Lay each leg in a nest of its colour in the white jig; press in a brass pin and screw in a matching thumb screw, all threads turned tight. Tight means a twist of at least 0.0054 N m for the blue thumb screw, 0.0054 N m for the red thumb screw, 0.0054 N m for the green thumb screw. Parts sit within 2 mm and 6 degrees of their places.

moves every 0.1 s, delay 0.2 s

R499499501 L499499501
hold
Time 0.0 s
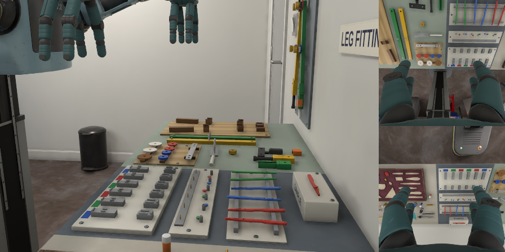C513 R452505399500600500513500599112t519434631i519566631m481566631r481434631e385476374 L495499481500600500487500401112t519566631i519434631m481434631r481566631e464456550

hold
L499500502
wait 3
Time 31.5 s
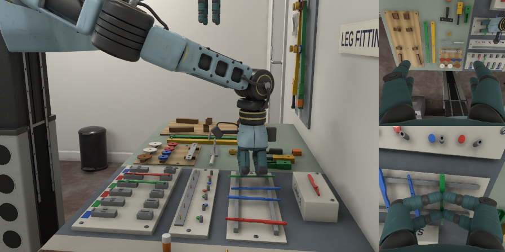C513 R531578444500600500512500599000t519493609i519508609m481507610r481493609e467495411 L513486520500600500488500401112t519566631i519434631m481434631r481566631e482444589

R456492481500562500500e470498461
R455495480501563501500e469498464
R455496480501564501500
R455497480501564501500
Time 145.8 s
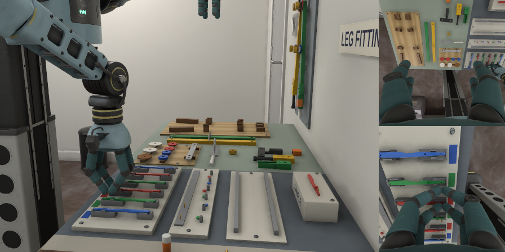C513 R457573424499600500401499514000t519493630i519507631m481507631r481493632e421474374 L513481519500600500488500401112t519566631i519434631m481434631r481566631e482440589

R500499500
hold
Rr500504498
R500500501t500499500i500500499m500498499r500502499
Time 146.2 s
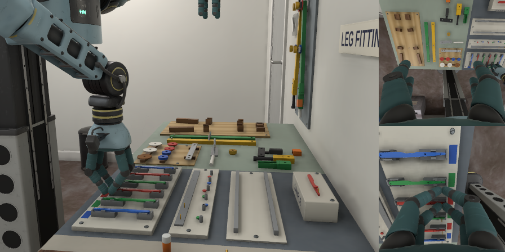C513 R457573424499600500401499514000t519493630i519507631m481507631r481493632e421474374 L513481519500600500488500401112t519566631i519434631m481434631r481566631e482440589

Rt500497500i500503500m500502499r500498499
Rt500496501i500505501m500504500r500496500
Rt500496501m500504500r500495500
hold
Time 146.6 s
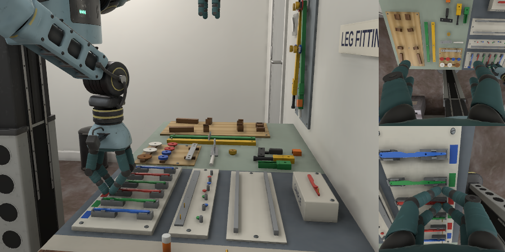C513 R457573424499600500401499514002t519490631i519509631m481509631r481491631e421474374 L513481519500600500488500401112t519566631i519434631m481434631r481566631e482440589

Rt500499500r500498500
Ri500501500
R499498500
R498494500
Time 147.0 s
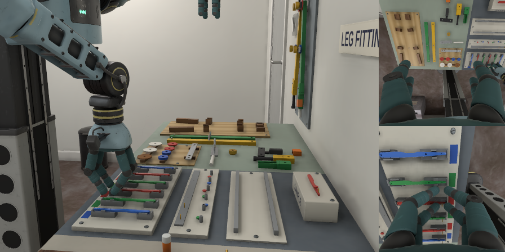C513 R457573424499600500401499514007t519488631i519512631m481512631r481488631e421474374 L513481519500600500488500401112t519566631i519434631m481434631r481566631e482440589

R497490501
R493491502
R489493502
hold
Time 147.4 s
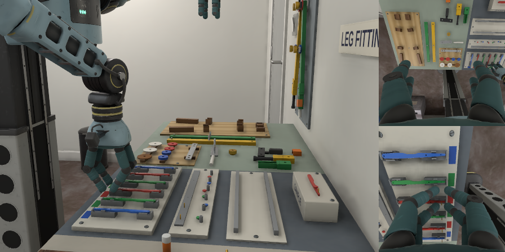C513 R457571424499600500401499514007t519488631i519512631m481512631r481488631e419473373 L513481519500600500488500401112t519566631i519434631m481434631r481566631e482440589

R494498501
hold
hold
hold
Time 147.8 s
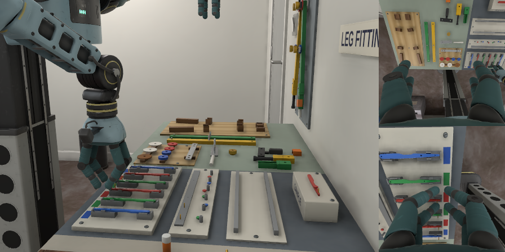C513 R454570424499600500401499514007t519488631i519512631m481512631r481488631e417473373 L513481519500600500488500401112t519566631i519434631m481434631r481566631e482440589

R498501500
R497503500500499499500
R498504499
R500503499
R501503499
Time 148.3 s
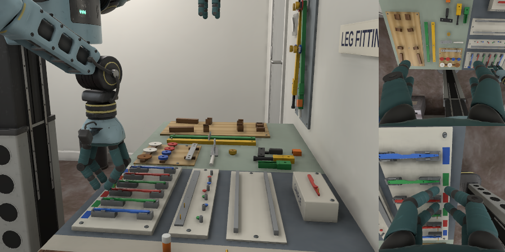C513 R454571424500600500401500513008t519488631i519512631m481512631r481488631e417473373 L513481519500600500488500401112t519566631i519434631m481434631r481566631e482440589

R501504499
R500505499
Rr500497501
R499504500
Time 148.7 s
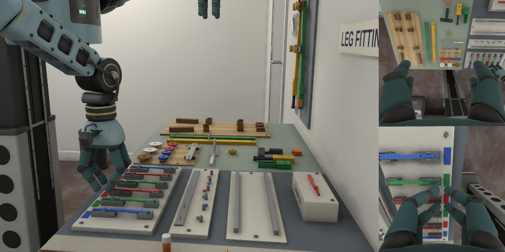C513 R454572424500600500401500513008t519488631i519512631m481512631r481491630e417473373 L513481520500600500488500401112t519566631i519434631m481434631r481566631e482440589

Rr500494503
hold
Rr500493504
Rr500492504
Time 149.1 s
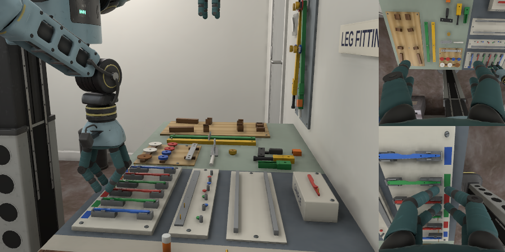C513 R455572424500600500401500513008t519488631i519512631m481512631r481492629e417473373 L512481520500600500488500401112t519566631i519434631m481434631r481566631e482440588

Rr500491505
R499504499r500490505
R499505499
R499506499r500489505
R499507499r500488505
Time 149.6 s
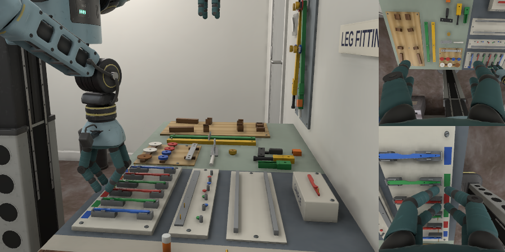C513 R454572424501600501401500513008t519488631i519512631m481512631r481491629e417473373 L512481520500600500488500401112t519566631i519434631m481434631r481566631e482440588

Rr500487505
Rr500486506
Rr500485506
Rr500484506
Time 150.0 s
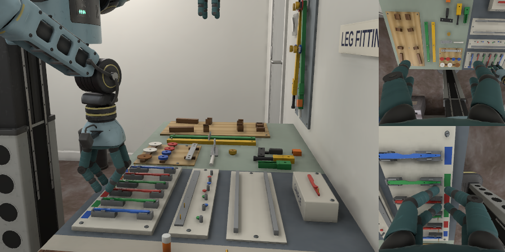C513 R455572424501600501401501513008t519488631i519512631m481512631r481492629e417473373 L512481520500600500488500401112t519566631i519434631m481434631r481566631e483440588

Rr500483506
Rr500482507
Rr500481507
R498507499r500480507
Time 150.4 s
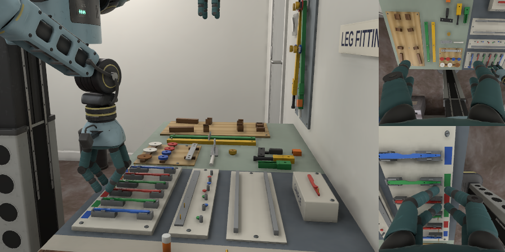C513 R455572424501600501401501513008t519488631i519512631m481512631r481492629e417473373 L512481520500600500488500401112t519566631i519434631m481434631r481566631e483440588

R498508499r500480507
R498509499r500479507
R499510498r500478507
hold
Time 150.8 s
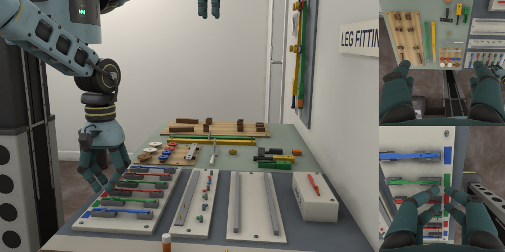C513 R454572424501600501401501513008t519488631i519512631m481512631r481491630e417473373 L512481520500600500488500401112t519566631i519434631m481434631r481566631e483440588

Rr500477507
Rr500476507
Rr500475507
Rr500474507
hold
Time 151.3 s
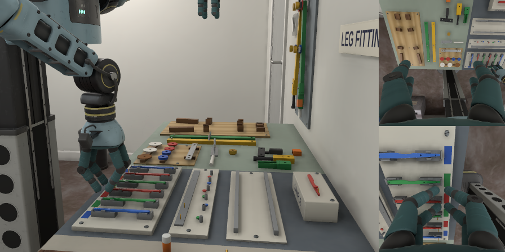C513 R454572424501600501401501513008t519488631i519512631m481512631r481492630e416473373 L512481520500600500488500401112t519566631i519434631m481434631r481566631e483440588

R499508499r500473507
R499505499r500472507
R499503500r500472507
R499500500r500473506
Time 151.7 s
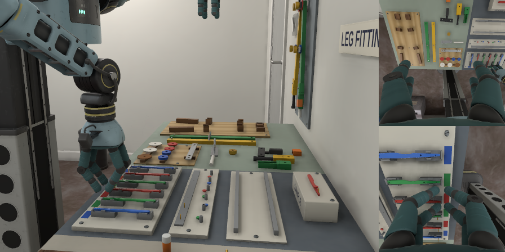C513 R454572424501600501401501513008t519488631i519512631m481512631r481490630e416473373 L512481520500600500488500401112t519566631i519434631m481434631r481566631e483440588

R499498502r500493501
R498493503r500514497
R501491500r500520495
R510490496r500517496
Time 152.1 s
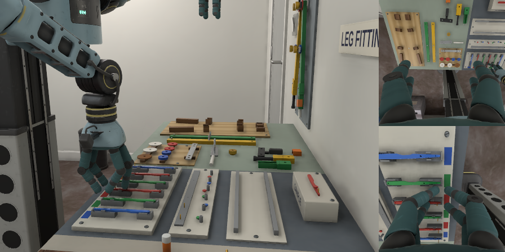C513 R454572424500600500401500513008t519488631i519512631m481512631r481471636e417473373 L513481519500600500488500401112t519566631i519434631m481434631r481566631e482440588

R523491490
R538494483
R549497478r500502499
R555500476e529499504
